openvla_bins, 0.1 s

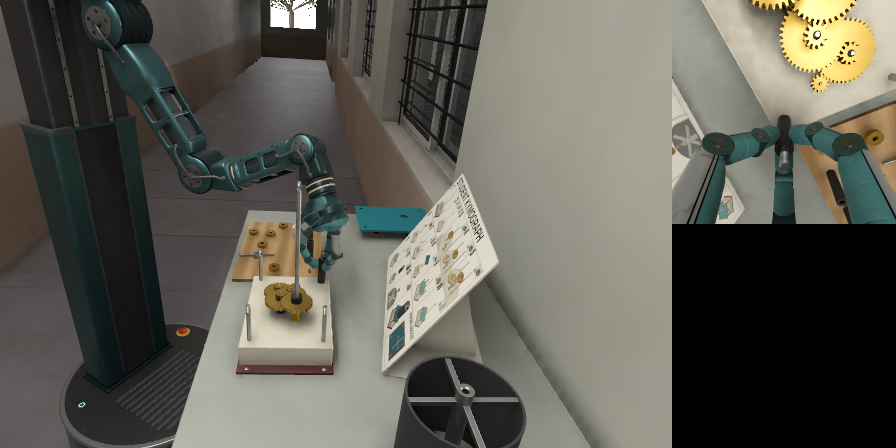R -30 83 927, -6 90 44, -61 -38 70, 12, tips 0 -14 152, 13 7 152, -13 8 152. Base. Camera 586, 6 -90 -44

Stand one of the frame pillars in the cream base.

128 128 128 128 128 128 31 128 126 128 129 129 128 127 129 128 128 128 128
